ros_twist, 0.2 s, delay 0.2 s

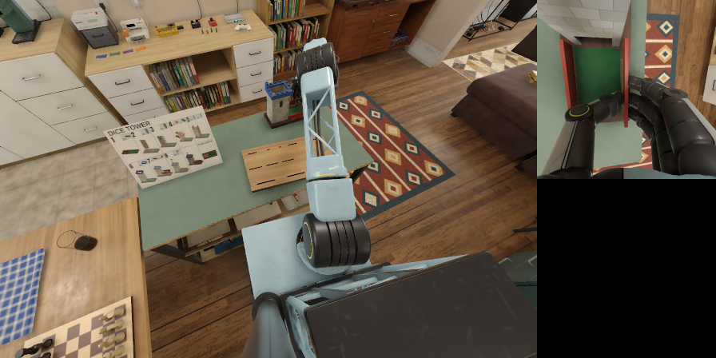R 928 -237 76, 11 26 -96, 99 8 14, 0, tips 0 -14 175, 30 9 177, 0 9 178, -30 10 178. Camera -4 187 844, 48 -12 -87, -25 -97 0

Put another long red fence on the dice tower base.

twist: {linear: {x: 0.000, y: 0.004, z: -0.022}, angular: {x: 0.00, y: 0.00, z: 0.00}}
gripper: {position: 0.000}
thumb: {thumb_x: 0.000, thumb_y: 0.000, thumb_z: 0.000}
index: {index_x: 0.000, index_y: 0.000, index_z: 0.000}
middle: {middle_x: 0.000, middle_y: 0.000, middle_z: 0.000}
ring: {ring_x: 0.000, ring_y: 0.000, ring_z: 0.000}
